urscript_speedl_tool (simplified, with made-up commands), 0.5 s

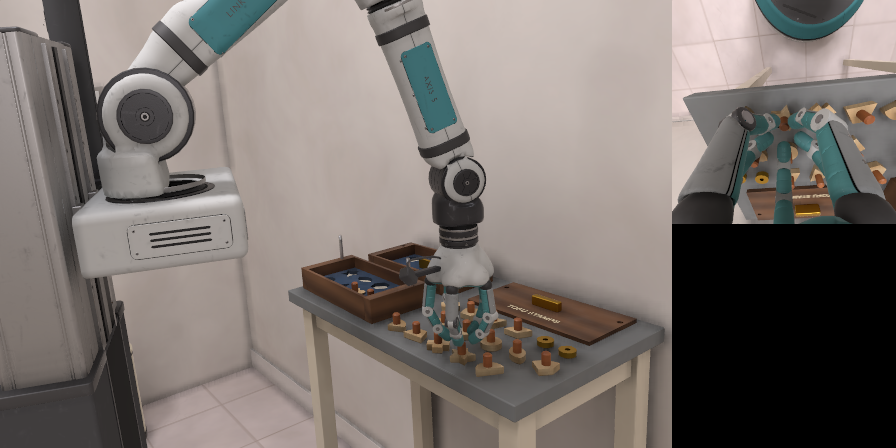R 170 413 896, 0 100 1, 44 0 90, 26, tips 0 -21 147, 20 -6 147, 13 17 147, -12 17 146, -20 -7 146. Base. Camera 463, -2 24 97, 100 8 0

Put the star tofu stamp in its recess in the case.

speedl(in_tool([0.001, -0.001, 0.014, 0.00, 0.00, 0.00]), a=5)
rq_move(223)
set_thumb([0.000, 0.007, 0.000])
set_index([-0.009, 0.002, 0.000])
set_middle([-0.006, -0.007, 0.000])
set_ring([0.005, -0.007, 0.000])
set_little([0.008, 0.004, -0.001])
set_base([0.000, 0.000, 0.000])
